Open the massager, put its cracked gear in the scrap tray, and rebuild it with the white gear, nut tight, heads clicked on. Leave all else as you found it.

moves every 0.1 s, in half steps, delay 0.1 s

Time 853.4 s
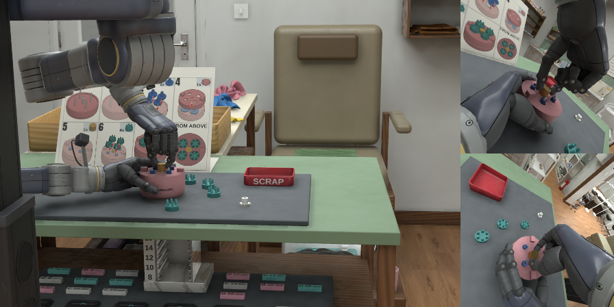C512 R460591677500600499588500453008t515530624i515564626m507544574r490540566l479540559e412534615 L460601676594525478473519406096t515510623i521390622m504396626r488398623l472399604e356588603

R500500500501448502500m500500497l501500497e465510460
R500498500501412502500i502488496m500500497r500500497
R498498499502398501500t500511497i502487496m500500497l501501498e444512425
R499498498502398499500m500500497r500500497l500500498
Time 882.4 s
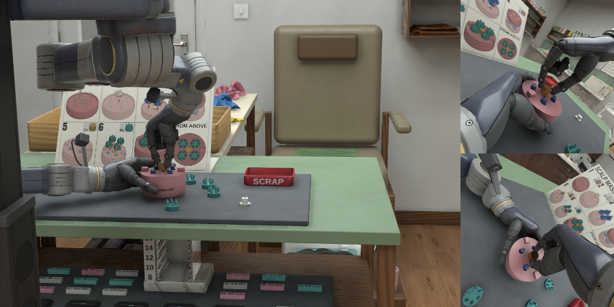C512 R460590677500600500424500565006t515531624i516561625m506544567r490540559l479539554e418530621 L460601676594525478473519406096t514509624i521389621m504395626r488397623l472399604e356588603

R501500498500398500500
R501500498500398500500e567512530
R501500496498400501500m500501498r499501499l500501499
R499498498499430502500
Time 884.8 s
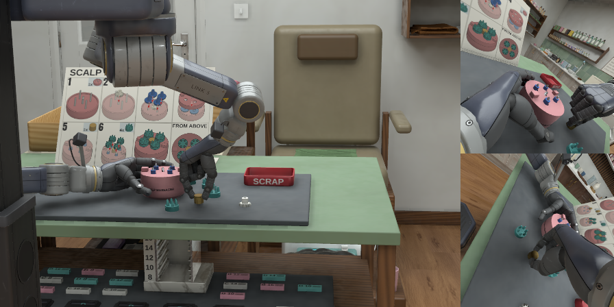C512 R481604656501600505407499537007t516531624i516561625m507545563r490543556l478542551e441522633 L458601677594526478473518405096t515521618i521385619m504385620r488385616l472389598e355588603

Rt500503499i500497499 L496498499
Rt500499500i500501500
Rt500498500i500502500
Rt500497500i500503500
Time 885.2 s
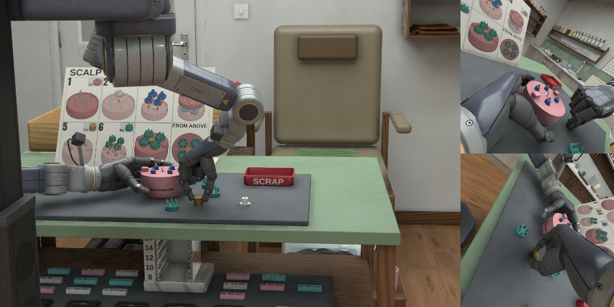C512 R481605656501600505407499536009t515530624i516563625m507545563r490543556l478542551e441523633 L457601677594526478473518405096t515521618i521385619m504385620r488384616l472389598e354588603

Rt500496500i500504500
Rt500495500i500505500m500500502r500498503l500499504
Rm500500506r500497504l500499503
Rm500501507r500498506l501498506
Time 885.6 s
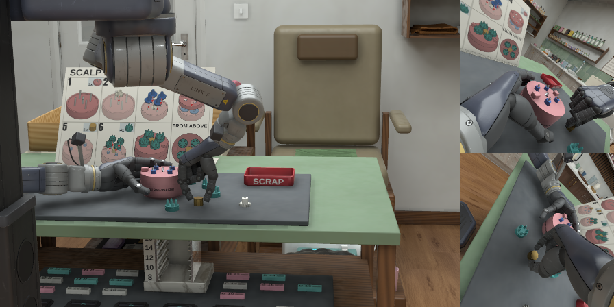C512 R481605656501600505407499536016t515526624i516568625m507545564r490542558l478541553e441523633 L457601677594526478473518405096t515521618i521385619m504385620r488384616l472389598e354588603

Rm500500506l500500503
Rm500500502r500500503l500500503
Rm500500502r500500502l500500502
Rm500500502r500500502
Rr500500502
Rr500500502l500500501
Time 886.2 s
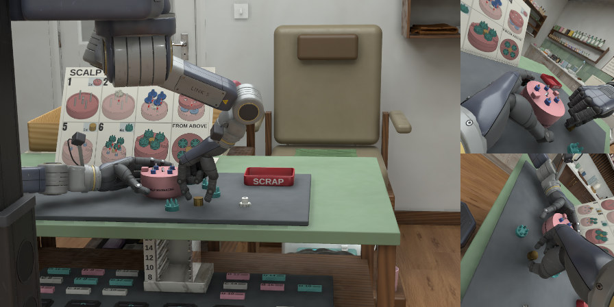C512 R481605656501600505407499536018t515524624i516569625m507545572r490540564l478540558e441523633 L457601677594526478473518405096t515521618i521385619m504385620r488384616l472389597e354588603

Rm500500501
hold
Rm500499501l501499501 L499498496
L498498494
Rm500499501
hold
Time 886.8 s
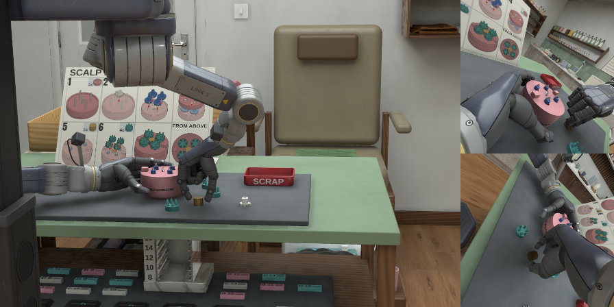C512 R481605656501600505407499536017t515524624i516569625m507544573r490540566l479539560e441523633 L457601677594526478473518405096t515521618i521385619m504385620r488384616l472389597e354588603

hold
R499484498
R500468500t500503500i500497500
R497448505499492504500e504470501
R493432512498482509500t500502500
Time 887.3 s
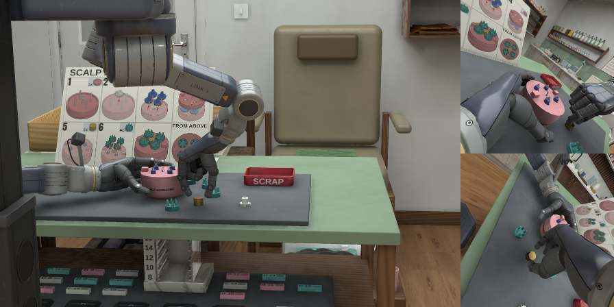C512 R481602656501600506407499536017t515525624i516569625m507543574r490540566l479539560e440521633 L457601677594526478473518405096t515521618i521385619m504385620r488384616l472389597e354588603

R484428532497480511500t500503499i500497499 L499498498
R476436551498480513500t500499500i499500500
R467454566500480513500t500504499i500496499l500500499
R465476571499480511500t500508498i501492498m500500497r500500497l500500498e531492507
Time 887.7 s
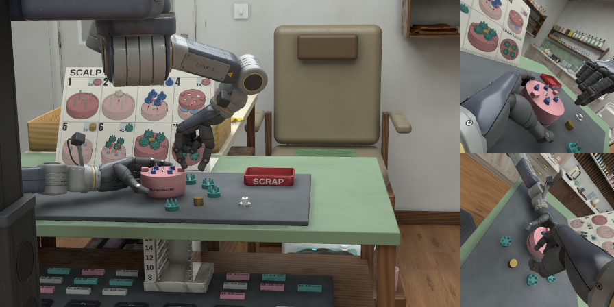C512 R478587663492600504403492523012t515528624i516566625m507543574r490540566l479539560e443514633 L457601677594526478473518405096t515521618i521385619m504385620r488385616l472389597e354588603

R472502554499480511500t501511498i502488497l501500497
R484520532499480511500t499497501i499504501m499500501r500500501l500500501
R493518512500488508500t499493502r500500502
Rm500500502l500500502
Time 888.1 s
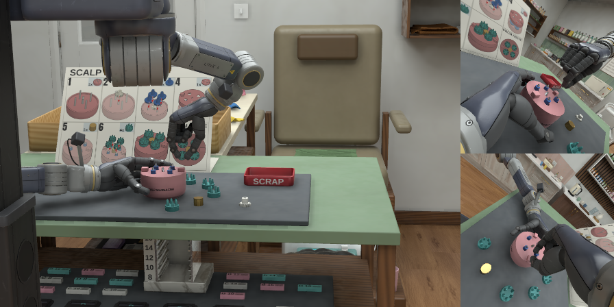C512 R472587676484599500402484507000t516535622i517558623m507543572r490540564l479539557e450516635 L457601677594526478473518405096t515521618i521385619m504385620r488384616l472389597e354588603

Rt500496501m500500501r500500501
hold
hold
hold
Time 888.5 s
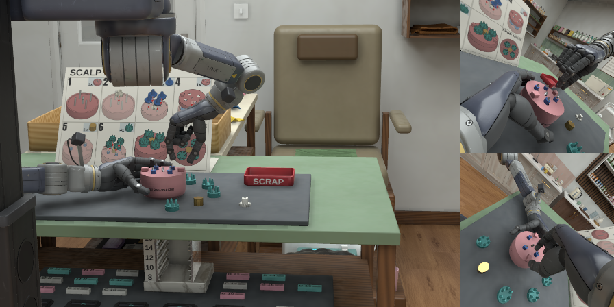C512 R471588676482598500402482506013t515527624i515566625m506543574r490540566l479539559e451517635 L457601677594526478473518405096t515521618i521385619m504385620r488384616l472389597e354588603

R498514499
R498526499
R499526496
R499520496
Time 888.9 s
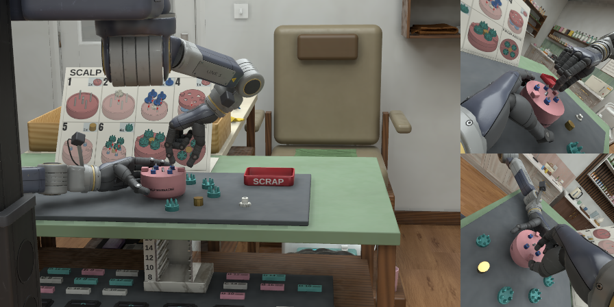C512 R471591676482598500402482506013t515527625i515566625m506543575r490540566l479539559e451519635 L457601677594526478473518405096t515521618i521385619m504385620r488384616l472389597e354588603

R499510498
R499502498
hold
Rt500506500i500496500
Rt500507500
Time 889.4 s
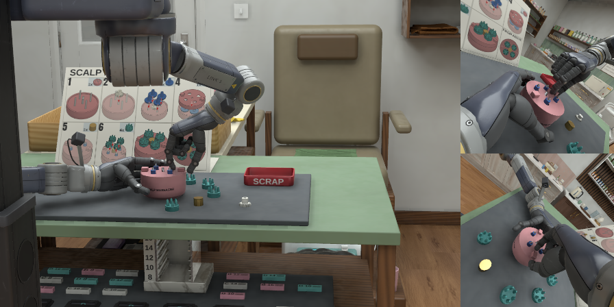C512 R471593676482598501402482506013t515527625i515566625m506543575r490540566l479539559e452520635 L457601677594526478473518405096t515521618i521385619m504385620r488384616l472389597e354588603

Ri500495500
Rt500505500i500495500
Rt500503500i500495500
Rt500503499i500497499
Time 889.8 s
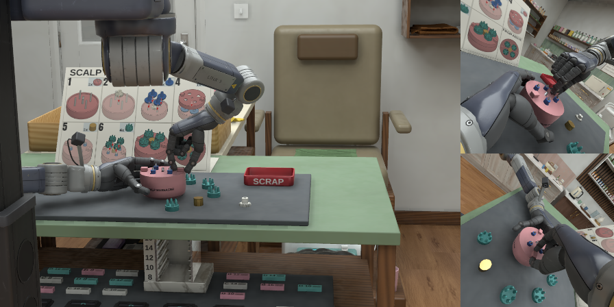C512 R471593676482598501402482506005t515533625i515562626m506543575r490540566l479539559e452520635 L457601677594526478473518405096t515521618i521385619m504385620r488385616l472389597e354588603

Rt501509497i501492497m500500497r500500498l500500498
Rt501514495i502487495r500500497
Rt501514495m500500497l501500497
R499494498t501514495i502486495m500500497r500500497
R499490498m500500497r500500497l501501497
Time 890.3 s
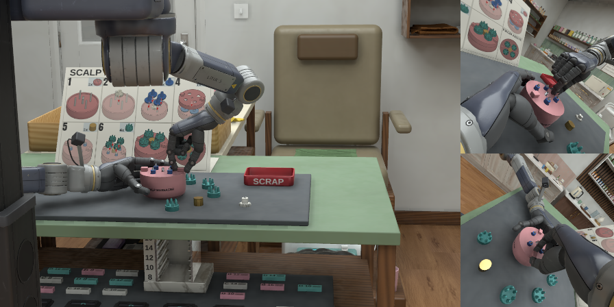C512 R471594676483598501402483506003t515534624i515561625m506543572r490540564l479539557e451520635 L457601677594526478473518405096t515521618i521385619m504385620r488384616l472389597e354588603

R499486496m500500497
R497482497m500500497r500500497l500500498
R498480499m500500497r500500497l500500498
R499478498
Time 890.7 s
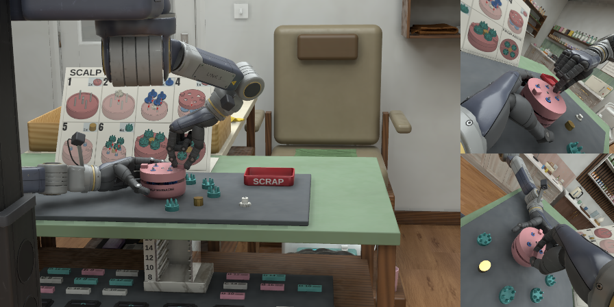C512 R471591676483598501402483506003t515535624i516561625m506544569r490540561l479540555e451519635 L457601677594526478473518405096t515521618i521385619m504385620r488384616l472389597e354588603

R499476498m500500497r500501498l500501498
R499476498e502484499
R499478498e502486499
R499482498m500501498r499501499l500501499e499490498
